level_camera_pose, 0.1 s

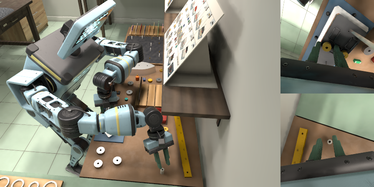R 89 791 486, 22 86 -45, -90 1 -43, 28. L -177 798 786, 0 100 0, 98 0 19, 35. Base. Camera 862, -1 65 76, 100 1 0
R522698371522586455410501457028 L456700447500600500598500519035 B500500500

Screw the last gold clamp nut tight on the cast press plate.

L456699447500600500578500562035
